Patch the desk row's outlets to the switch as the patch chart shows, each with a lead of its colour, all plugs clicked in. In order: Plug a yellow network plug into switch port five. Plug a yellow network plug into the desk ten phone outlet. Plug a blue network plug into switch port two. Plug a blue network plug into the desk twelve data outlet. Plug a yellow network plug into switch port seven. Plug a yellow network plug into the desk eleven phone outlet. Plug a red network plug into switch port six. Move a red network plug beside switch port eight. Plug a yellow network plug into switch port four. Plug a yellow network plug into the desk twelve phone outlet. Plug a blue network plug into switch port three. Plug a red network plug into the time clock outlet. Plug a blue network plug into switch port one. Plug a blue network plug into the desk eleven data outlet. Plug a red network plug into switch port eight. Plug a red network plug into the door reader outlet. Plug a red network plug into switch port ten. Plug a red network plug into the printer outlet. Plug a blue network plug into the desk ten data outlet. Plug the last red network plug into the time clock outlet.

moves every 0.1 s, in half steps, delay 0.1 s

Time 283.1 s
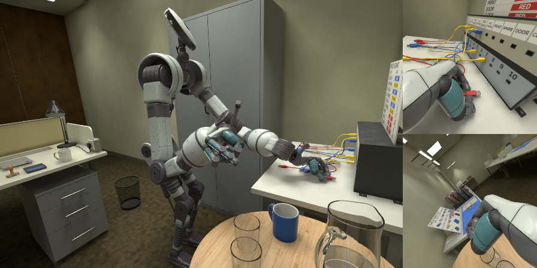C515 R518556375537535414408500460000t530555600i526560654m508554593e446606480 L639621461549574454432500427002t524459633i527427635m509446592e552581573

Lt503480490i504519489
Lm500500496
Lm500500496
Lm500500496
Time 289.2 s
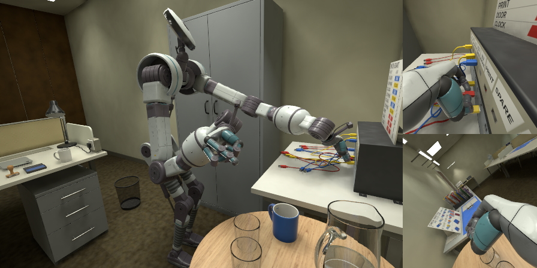C515 R518556375537534414408500460000t530555600i526560654m508554593e446606480 L674606478547585477456501410000t520456632i527427636m509445579e579543562

L511510491
Le499488484
L515508489
Le498482479
L514510490
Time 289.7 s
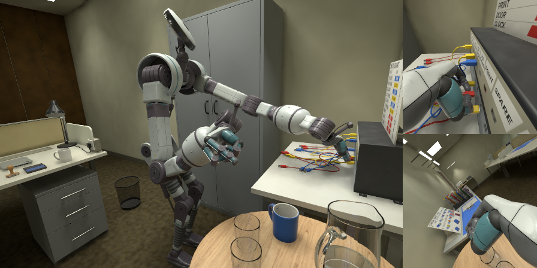C515 R518556375537534414408500460000t530555600i526560654m508554593e446606480 L674606478547585477456501410000t520456632i527427636m509445579e579541561

hold
hold
hold
L509508494
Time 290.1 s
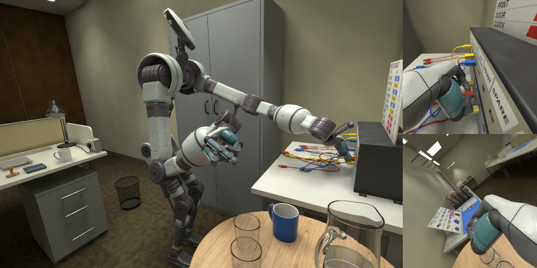C515 R518556375537534414408500460000t530555600i526560654m508554593e446606480 L674606478547585477456501410000t520456632i527427636m509445579e579541561

L506506495i504520489m500499499
L505504496t506487494i503515491m500500502
Lt505496499i501505497m500501508
Lt504503501i500497499m500500510
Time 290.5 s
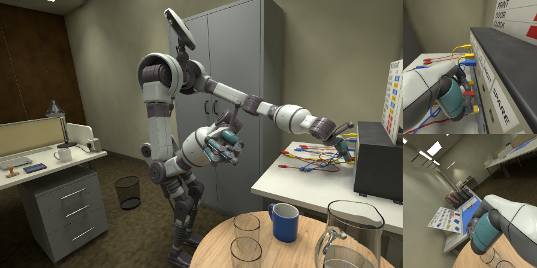C515 R518556375537534414408500460000t530555600i526560654m508554593e446606480 L674606478547585477456500410000t520456632i527427636m509445582e580541562

Lt504504501i500496499m500500508
Lt503505502m500500507
Li500497500
Lt501504502m500500502
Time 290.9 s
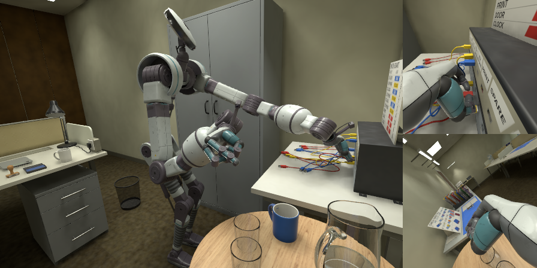C515 R518556375537535414408500460000t530555600i526560654m508554593e446606480 L675606477547585477456500410004t525459633i527423635m509446592e580541561

hold
Lt499503501
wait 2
L500502500i499500501
L495500504t498503502i499501501
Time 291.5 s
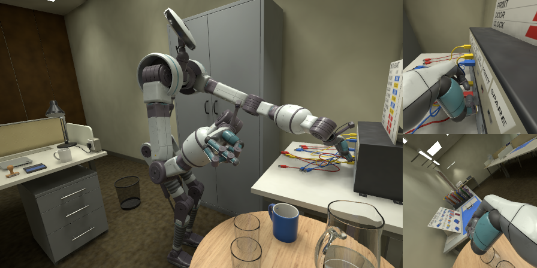C515 R518556375537535414408500460000t530555600i526560654m508554593e446606480 L675605477547585477456500410006t526460633i526422635m509445593e580541562

L487500508
L482500512
L481504513t498501501
L484506513t498500500
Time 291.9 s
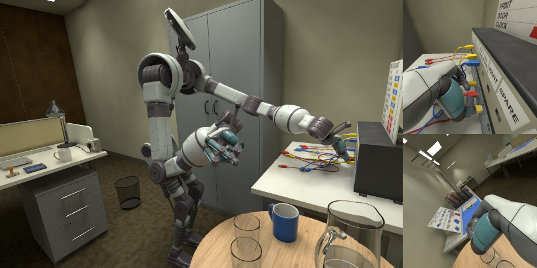C515 R518556375537535414408500460000t530555600i526560654m508554593e446606480 L671605480547585477456501410008t524462635i526423636m509445593e581543567

L491504509i500500499
L496500502t500498499
Lt501498499
hold
hold
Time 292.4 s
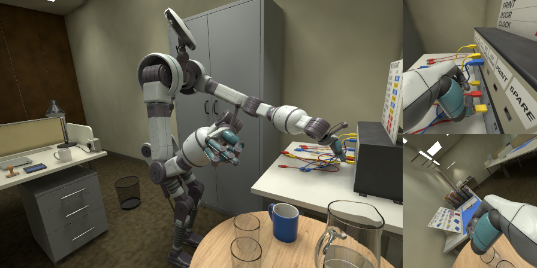C515 R518556375537535414408500460000t530555600i526560654m508554593e446606480 L670606481547585477456501410006t524461634i526423635m509445593e581544569

hold
L500502500498502496500
L497504500495504494500t500499499i500501500e508506520
L496508502495504494500t500495499i500505500
L500508503495502494500t500496500
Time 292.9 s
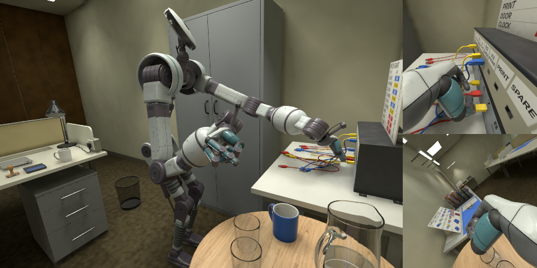C515 R518556375537535414408500460000t530555600i526560654m508554593e446606480 L670606481549583475454500411005t524460633i526424635m509445593e582545572

L500506500496502495500t500496500i500505500
Lt500497500i500505500
L505502496t500502500
L509502491t500501500i500501500
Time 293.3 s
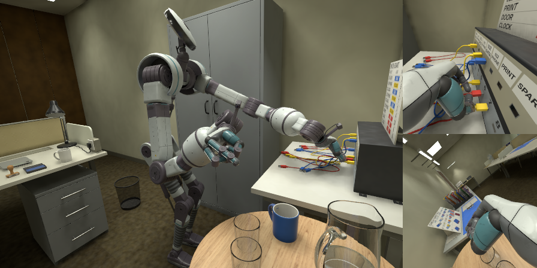C515 R518556375537535414408500460000t530555600i526560654m508554593e446606480 L670607481551581473453500412000t524456634i527429636m509445593e582546573

L511500488t502493497i502507496m500500498
L511502488t503485493i503514492m500501496
L512504486t504479489i504519488
L515504486m500500496
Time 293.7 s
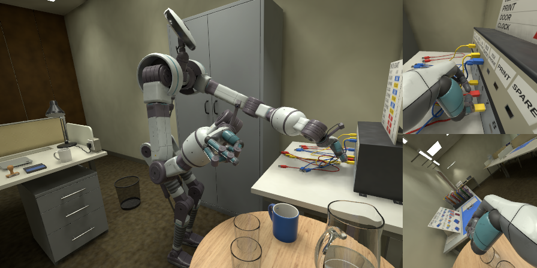C515 R518556375537534414408500460000t530555600i526560654m508554593e446606480 L671607480551581473453500412000t523457633i528429636m509446590e581545570

L515504486m500500496
L512506486m500500496
L511506488m500500496
hold
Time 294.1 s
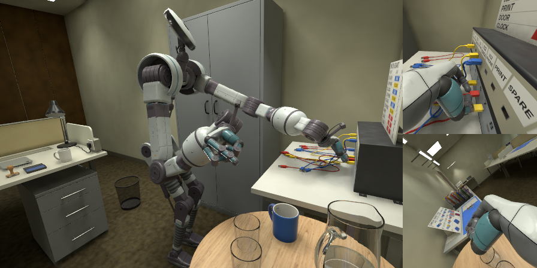C515 R518556375537534414408500460000t530555600i526560654m508554593e446606480 L672606479551581472453499412000t522456633i527428636m509446585e581545569

Lm500500496
hold
L508506489
L501506496m500499498
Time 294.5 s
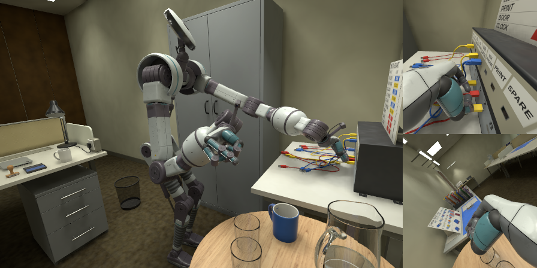C515 R518556375537534414408500460000t530555600i526560654m508554593e446606480 L672606479551581472453499412000t522456633i527428636m509446581e581545570

L494506505
L491508506t504486492i503515491m500500502
L492506504t501495497i501504496m500500507
Lt500502499i500496499m500500507
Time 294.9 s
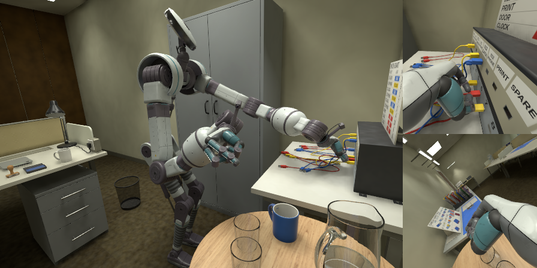C515 R518556374537535414408500460000t530555600i526560654m508554593e446606480 L671607480551581472453499412000t525456634i527429636m509445581e582546572

Lt499504500i499495500m500500508
Li499494501m500500504
Lt499504501i499495501m500500506
Lt499503501m500500503
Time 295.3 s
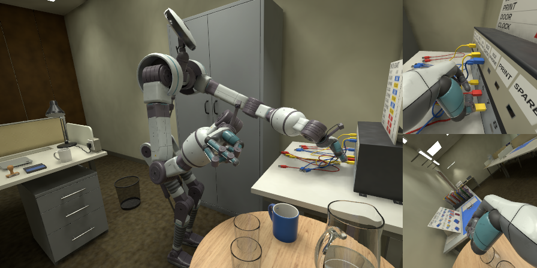C515 R518556375537535414408500460000t530555600i526560654m508554593e446606480 L671607480551581472453500412003t524458633i526424635m509446589e581546572

Lt499503501i500498500m500500504
hold
Ri500501500 Lm499500502
Rt499500511i498512503 Li500501500
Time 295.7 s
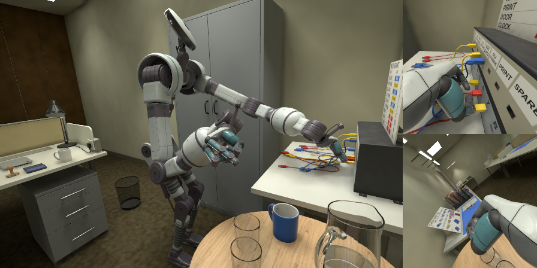C515 R518556375537535414408500460000t530555600i526560654m508554593e446606480 L671607480551581472453499412005t524460633i526422635m509446593e581546572

Rt497489536i496534505
Rt494460552i496556502 Li500501500
Rt493438539i497554497 Li500501500
Rt495448516i499538494 Li500501500m500499500
